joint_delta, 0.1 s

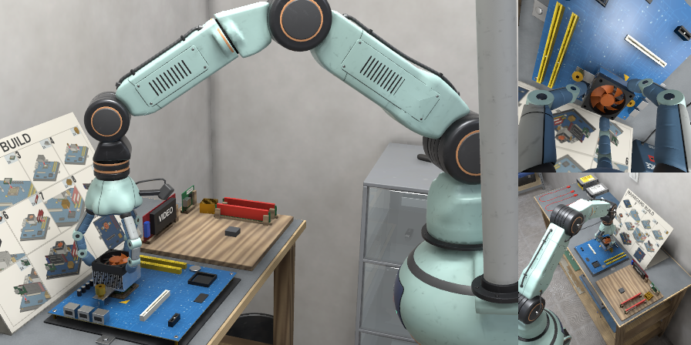R joints -23 41 75 -2 57 -63, 544 241 84, 0 2 -100, 5 100 2, 70, tips 0 -38 146, 39 23 146, -39 22 146. Torso joints 283. Base. Camera 3 1193 605, 27 -91 -32, -96 -28 0

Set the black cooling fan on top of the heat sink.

R499491495500515501507t500492501i501500500m499500500 B500500500
